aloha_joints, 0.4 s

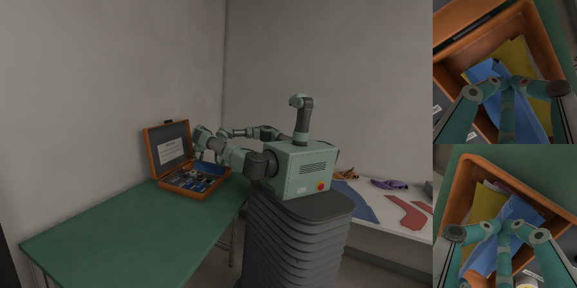R joints 97 -13 -99 53 -117 102 84, 560 134 88, 11 -2 -99, -65 75 -9, 0, tips 0 -14 145, 6 1 147, -4 1 147. L joints 100 24 -112 50 -100 85 -48, 700 249 87, 20 -2 -98, 65 -75 14, 2, tips 0 16 144, 4 1 147, -6 1 147. Torso joints 329. Base. Camera -607 678 622, 88 -38 -28, -39 -92 4
[1.741, 0.412, -1.952, 0.879, -1.745, 1.476, -0.842, 0.01, 0.000, 0.016, 0.144, 0.004, 0.001, 0.147, -0.006, 0.001, 0.147, 1.691, -0.235, -1.724, 0.929, -2.035, 1.772, 1.461, 0.00, 0.000, -0.014, 0.145, 0.006, 0.001, 0.147, -0.004, 0.001, 0.147, 0.329, 0.000, 0.000, 0.000]

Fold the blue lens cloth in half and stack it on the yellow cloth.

[1.781, 0.429, -1.976, 0.899, -1.746, 1.534, -0.884, 0.10, 0.000, 0.007, 0.139, -0.017, 0.010, 0.131, 0.016, 0.010, 0.132, 1.718, -0.257, -1.704, 0.915, -2.012, 1.801, 1.462, 0.07, 0.000, -0.003, 0.140, -0.015, -0.009, 0.132, 0.016, -0.009, 0.132, 0.329, 0.000, 0.000, 0.000]
